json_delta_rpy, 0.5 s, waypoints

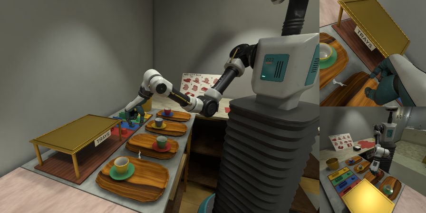R 589 -303 142, -11 9 -99, 82 -56 -14, 12, tips 15 28 124, 15 67 126, 6 44 74, -10 40 66, -21 39 59. Base. Camera 819 286 445, -49 -81 -32, -86 51 2

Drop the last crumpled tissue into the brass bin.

{"arm": {"position": {"x": 16.3, "y": 63.6, "z": -69.4}, "rotation": {"roll": -3.9, "pitch": -6.3, "yaw": -16.8}, "grip": 0.12, "thumb": {"thumb_x": 0.0, "thumb_y": 0.3, "thumb_z": 0.1}, "index": {"index_x": -0.2, "index_y": -0.8, "index_z": -0.2}, "middle": {"middle_x": 0.0, "middle_y": 0.0, "middle_z": -0.2}, "little": {"little_x": 0.2, "little_y": 0.1, "little_z": 0.0}}, "base": {"forward": 0.1, "left": 0.3, "turn_left": 0.0}}
